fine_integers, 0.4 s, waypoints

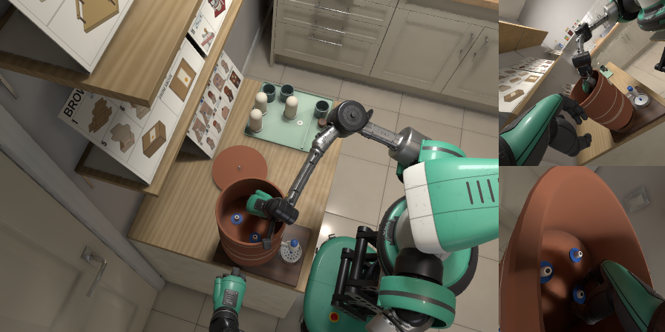R 481 21 231, -17 -26 -95, 98 -14 -14, 19, tips 16 23 124, 15 69 125, 7 45 63, -10 43 56, -22 42 50. L 485 298 388, 19 -25 -95, -4 97 -26, 24, tips 15 -27 124, 23 -67 125, 6 -66 125, -10 -40 66, -22 -40 59. Base. Camera 382 484 1556, 13 -42 -90, -96 -29 0
48122,2094,23101,22636,19998,-4650,1864,1633,2311,12429,1476,6864,12534,659,4486,6260,-993,4279,5551,-2194,4210,5046,48481,29808,38845,-907,29320,-3801,2415,1480,-2726,12400,2340,-6667,12523,616,-6615,12540,-1012,-4014,6595,-2166,-3963,5902,0,0,0

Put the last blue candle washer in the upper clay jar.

48172,2115,23167,22484,20239,-4694,1751,1640,2211,12425,1480,6975,12541,660,4489,6252,-1004,4301,5521,-2157,4211,5046,48482,29800,38844,-908,29322,-3801,2379,1504,-2801,12399,2342,-6661,12524,613,-6609,12543,-1015,-4022,6602,-2100,-3966,5852,-1,-10,-1
